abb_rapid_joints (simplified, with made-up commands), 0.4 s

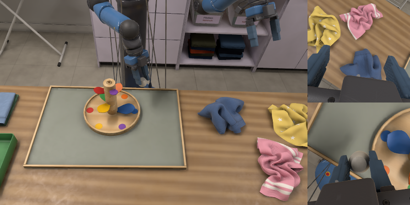R joints -5 -17 122 4 -83 -11, 404 -167 147, 36 11 -93, 29 -96 0, 35. L joints 1 19 122 0 -98 0, 613 220 394, 68 0 -73, 0 -100 0, 94. Torso joints 844. Base. Camera 1117 -499 927, -56 31 -76, 43 90 6
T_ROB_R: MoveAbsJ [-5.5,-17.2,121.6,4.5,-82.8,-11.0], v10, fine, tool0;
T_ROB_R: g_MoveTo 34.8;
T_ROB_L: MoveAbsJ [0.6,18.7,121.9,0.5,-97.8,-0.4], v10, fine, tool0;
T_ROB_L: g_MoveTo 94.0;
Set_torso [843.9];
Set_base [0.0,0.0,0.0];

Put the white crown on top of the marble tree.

T_ROB_R: MoveAbsJ [1.2,-13.7,131.4,0.4,-95.9,-0.4], v300, fine, tool0;
T_ROB_R: g_MoveTo 1.4;
T_ROB_L: MoveAbsJ [0.6,18.7,121.8,0.4,-97.8,-0.4], v10, fine, tool0;
Set_base [-0.1,0.0,0.0];
